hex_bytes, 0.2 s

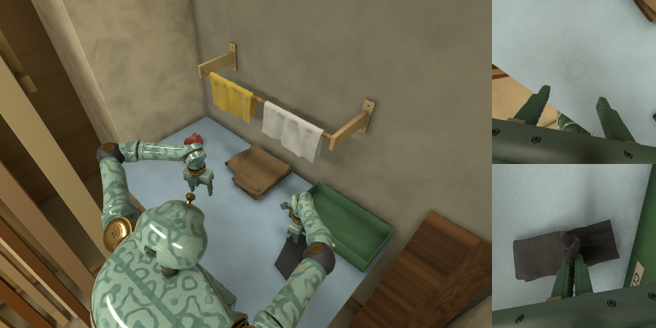R 186 1089 650, -2 99 -13, 56 12 82, 5. L -208 938 793, 0 100 0, 95 0 -30, 70. Base. Camera 1158, -2 70 71, 100 2 0

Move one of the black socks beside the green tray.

7D48A18D27FF84777DFFF8008008008008008005C5800800800
